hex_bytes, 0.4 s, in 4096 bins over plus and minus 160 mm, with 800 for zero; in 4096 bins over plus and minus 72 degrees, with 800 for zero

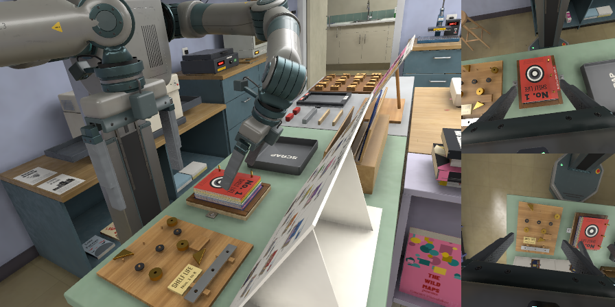R -172 245 446, 0 100 0, 54 0 84, 128. L -19 346 632, -42 87 24, 50 0 87, 116. Camera 431, -5 42 90, 99 11 0

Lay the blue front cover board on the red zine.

8018008008008008000006D39D65D480265A8010E3
